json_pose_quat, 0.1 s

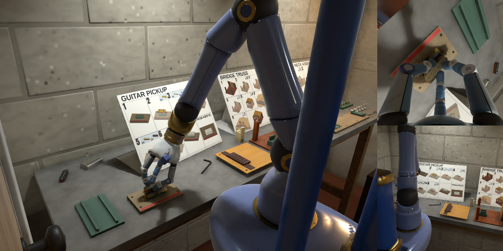R 368 230 48, 6 46 -89, 90 35 25, 15, tips 0 -18 146, 10 6 144, -15 9 146. Base. Camera -268 526 529, 77 -52 -38, -55 -83 2
{"arm": {"position": [0.368, 0.230, 0.048], "rotation": [0.101, -0.526, -0.817, -0.216], "gripper": 0.015, "thumb": [0.000, -0.018, 0.146], "index": [0.010, 0.006, 0.144], "middle": [-0.015, 0.009, 0.146]}, "base": [0.000, 0.000, 0.000]}

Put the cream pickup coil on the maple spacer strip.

{"arm": {"gripper": 0.018, "thumb": [0.000, -0.019, 0.146], "index": [0.011, 0.007, 0.144], "middle": [-0.017, 0.010, 0.146]}}
